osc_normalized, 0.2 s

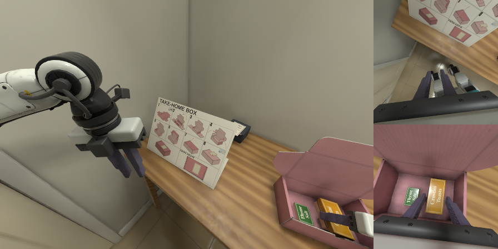R 201 -536 45, 36 -22 -91, -51 -86 0, 66. L 367 100 241, -2 -9 -100, -17 -98 9, 30. Camera 155 -14 558, 78 -12 -62, -16 -99 0

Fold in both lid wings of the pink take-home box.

[0.001, 0.003, 0.075, 0.001, 0.006, 0.000, -0.03, 0.000, 0.000, 0.000, 0.000, 0.000, 0.000, 0.54]
